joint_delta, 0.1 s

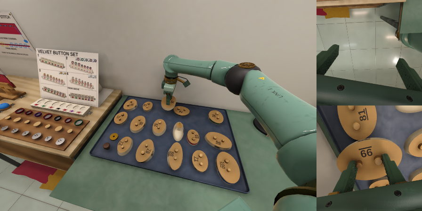R joints 98 33 -99 57 124 -96 3, 632 -300 90, 0 1 -100, -77 64 0, 49. L joints 102 59 -71 88 146 -143 34, 518 387 261, -1 0 -100, -78 -62 0, 110. Torso joints 277. Base. Camera 169 -32 519, 69 -29 -67, -39 -92 0

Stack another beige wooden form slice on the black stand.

R530578475578513500583490 L499500500499499500499500 B500500500
